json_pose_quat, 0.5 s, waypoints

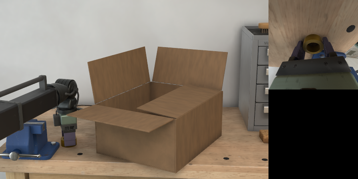R 770 -194 20, 0 0 -100, -92 -38 0, 55. Camera -601 -600 569, 96 12 -26, 12 -99 -2
{"arm": {"position": [0.770, -0.194, 0.020], "rotation": [0.001, 0.831, -0.557, -0.001], "gripper": 0.055}}

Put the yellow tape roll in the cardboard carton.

{"arm": {"position": [0.770, -0.194, 0.043], "gripper": 0.045}}
